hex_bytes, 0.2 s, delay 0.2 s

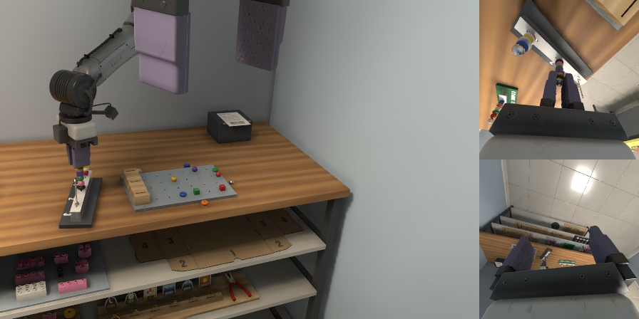R -12 83 342, 0 100 0, -62 0 -78, 94. L -336 493 963, 0 100 0, 69 0 -72, 13. Base. Camera 610, 3 43 90, 100 -8 0

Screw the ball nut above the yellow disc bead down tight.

8008008008008008000007FE8058007FB7FFD03FFF800800800
